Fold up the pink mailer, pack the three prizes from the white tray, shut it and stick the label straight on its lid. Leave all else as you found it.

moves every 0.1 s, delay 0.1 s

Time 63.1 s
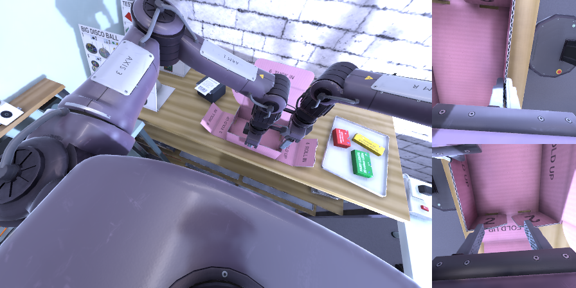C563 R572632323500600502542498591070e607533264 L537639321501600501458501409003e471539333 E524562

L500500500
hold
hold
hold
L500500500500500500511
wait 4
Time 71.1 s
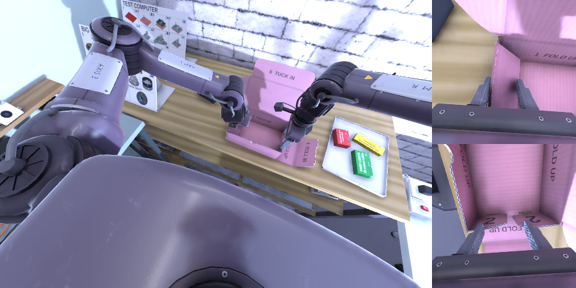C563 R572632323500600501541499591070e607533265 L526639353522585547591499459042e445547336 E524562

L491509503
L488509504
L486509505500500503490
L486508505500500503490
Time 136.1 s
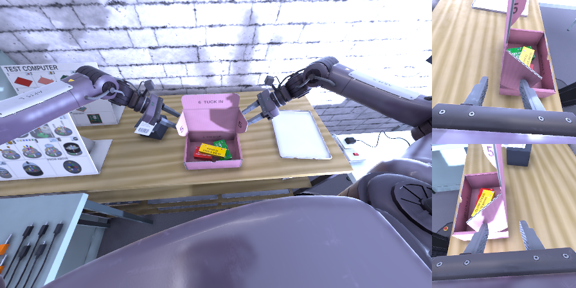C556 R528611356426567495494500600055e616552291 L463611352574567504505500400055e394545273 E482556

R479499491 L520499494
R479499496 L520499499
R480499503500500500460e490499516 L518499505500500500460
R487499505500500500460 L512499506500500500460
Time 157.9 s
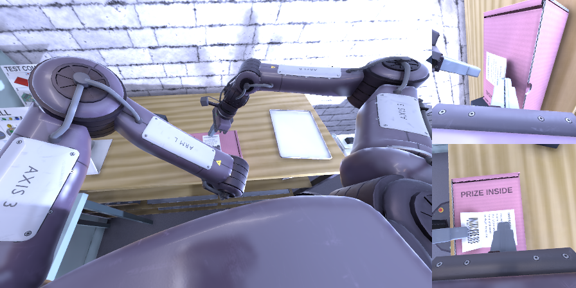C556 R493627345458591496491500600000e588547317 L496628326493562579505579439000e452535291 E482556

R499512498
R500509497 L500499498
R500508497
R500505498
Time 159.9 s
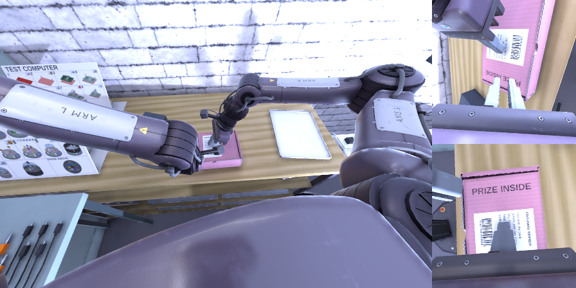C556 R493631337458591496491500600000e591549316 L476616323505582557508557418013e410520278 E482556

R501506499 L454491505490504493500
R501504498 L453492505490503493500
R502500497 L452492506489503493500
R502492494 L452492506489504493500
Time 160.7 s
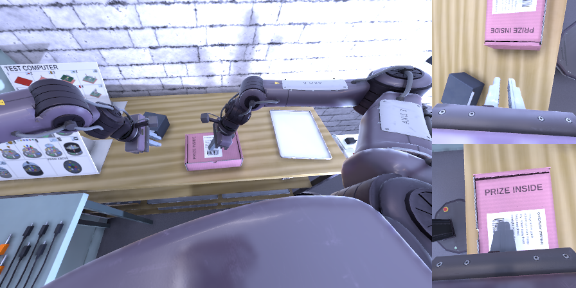C556 R495629329458591497491500600000e595549314 L447611327523591535508534406013e381527251 E482556

R501510495 L501500500500500500500
R499511498
R499507498
R500504498
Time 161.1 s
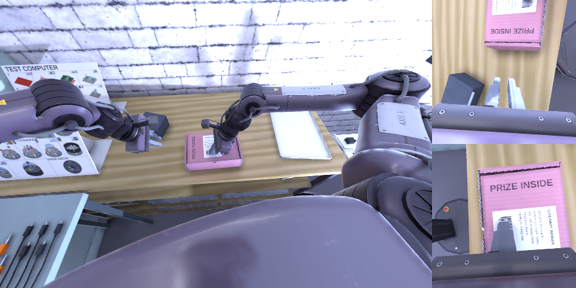C556 R494632327458591496491500600000e594551314 L446611327523591535508534406013e381527251 E482556

hold
hold
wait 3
L499500500
hold
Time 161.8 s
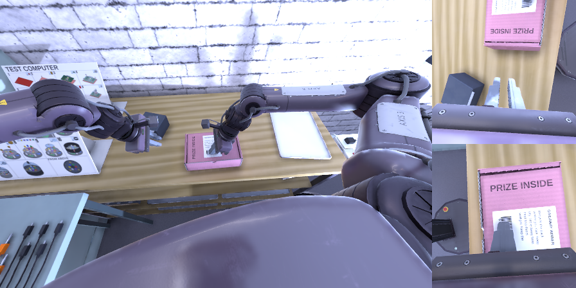C556 R494633328458591497491499600000e594551314 L446611327523591535508534406013e381527252 E482556

L499500500
hold
hold
R502484499 L495499499500500500537e500497498
R507466500500500499540 L490499498
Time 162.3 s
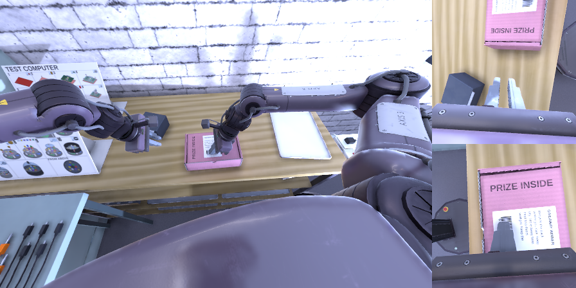C556 R495630327458591496491500600000e595550314 L445612327523591535508534406013e381527251 E482556

R520464503500500500540 L489498497
R535474503500500500540 L489499496
R544483504500500500540 L490499497
R547489505500500500536 L491499498
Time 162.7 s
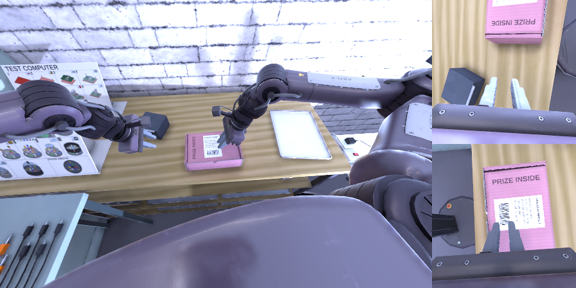C556 R509618329458591497491500600029e606547304 L440611327523591535508534406038e379527247 E482556

R547492505 L494500499
R546492505
R546492505
R546492504
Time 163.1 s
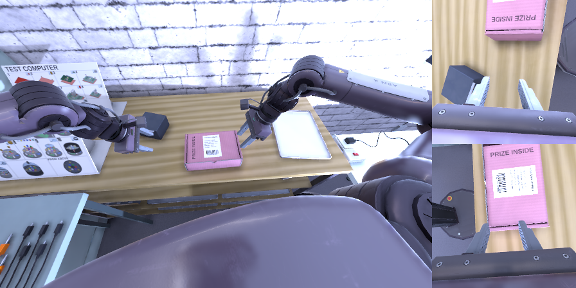C556 R527615332458591497491500600050e615547293 L439611327523591535508534406050e378528246 E482556

R546492504
R543492504
R525495502
R507498500
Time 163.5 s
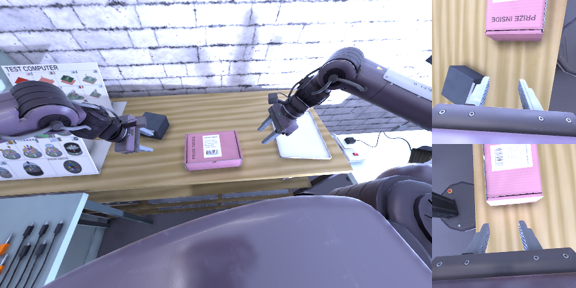C556 R546612334458591496491500600050e622549279 L439611327523591535508534406050e378528246 E482556

hold
hold
hold
hold
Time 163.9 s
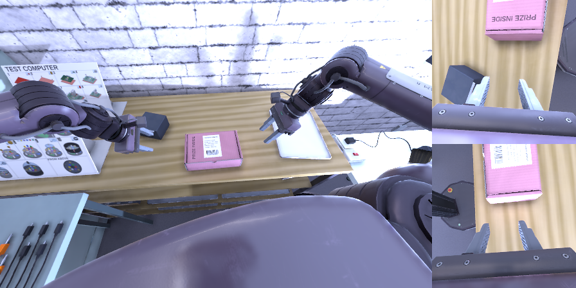C556 R546612334458591496491500600050e622549279 L439612327523591535508534406050e378528246 E482556

L500499498
L499499498
L499499498
hold
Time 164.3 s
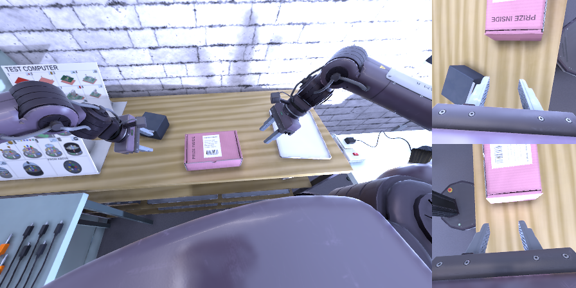C556 R546612334458591496491500600050e622549279 L439611327523591535508534406050e378528246 E482556

hold
hold
hold
hold
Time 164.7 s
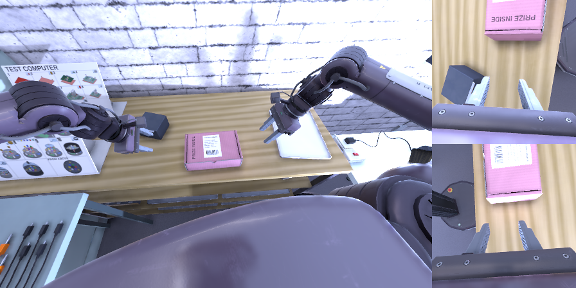C556 R546612334458591496491500600050e622549279 L439611327523591535508534406050e378528246 E482556

hold
hold
hold
hold
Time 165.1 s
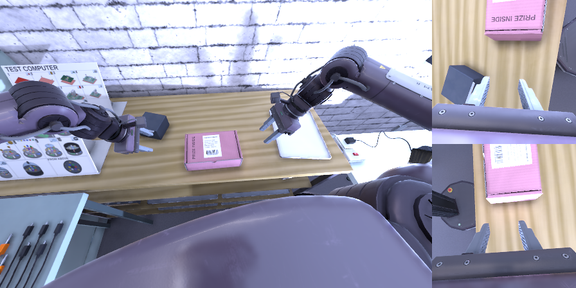C556 R546612334458591496491500600050e622549279 L439611327523591535508534406050e378528246 E482556

done
